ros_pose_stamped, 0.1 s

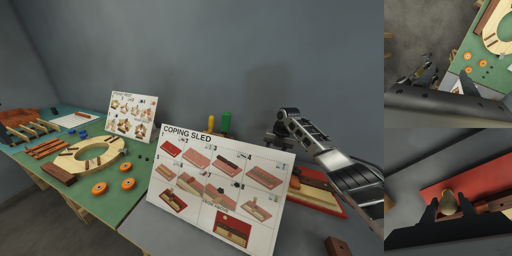R 469 -541 71, 0 -1 -100, -77 -63 1, 48. L 449 320 324, 0 0 -100, 87 -49 0, 58. Base. Head -17 29. Camera 127 -27 484, 84 -26 -48, -30 -96 0
right_pose: {position: {x: 0.4695, y: -0.5413, z: 0.0705}, orientation: {x: 0.903, y: -0.429, z: 0.002, w: 0.004}}
right_gripper: {position: 0.0483}
left_pose: {position: {x: 0.4488, y: 0.3202, z: 0.3241}, orientation: {x: -0.865, y: -0.503, z: 0.000, w: 0.002}}
left_gripper: {position: 0.0579}
base: {forward: 0.0000, left: 0.0000, turn_left: 0.000}
head: {pan: -0.300, tilt: 0.504}

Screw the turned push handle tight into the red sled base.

right_pose: {position: {x: 0.4695, y: -0.5413, z: 0.0705}, orientation: {x: 0.978, y: -0.210, z: -0.001, w: 0.004}}
left_pose: {position: {x: 0.4489, y: 0.3201, z: 0.3241}, orientation: {x: -0.865, y: -0.502, z: 0.000, w: 0.002}}
head: {pan: -0.298, tilt: 0.504}
